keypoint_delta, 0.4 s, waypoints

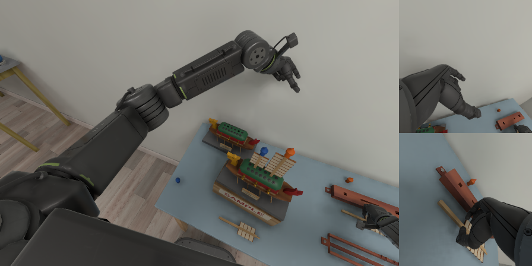R 628 699 124, 21 97 -11, 46 0 89, 10, tips 14 23 90, 14 55 91, 5 37 62, -8 34 56, -18 33 50. L 292 295 423, 70 61 -37, -41 -8 -91, 48, tips 13 2 104, 13 -81 105, 5 -36 62, -9 -34 55, -18 -33 50. Base. Head 15 52. Camera 714, 0 79 61, 100 0 0

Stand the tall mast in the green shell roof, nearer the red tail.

R502518499501499500501499500t500500500i500500500m500500500r500500500l500499500 L500500500498500496502500504t500500500i500501500m500500500r500500500l500500500 B500500500
